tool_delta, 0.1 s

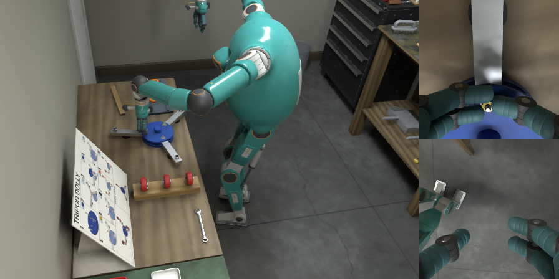R -2 977 2021, 0 100 0, -35 0 94, 40, tips 0 -29 145, 12 28 146, -12 28 146. L -227 1147 1359, 1 100 0, 5 0 100, 2, tips 0 11 130, 12 -4 128, -12 -12 131. Base. Camera 1187, 3 66 75, 100 -5 0

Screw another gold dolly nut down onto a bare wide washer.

R500500500500500500499t500500500i500500500m500501500 L500502500500500557498t500493495i500502499m500509496
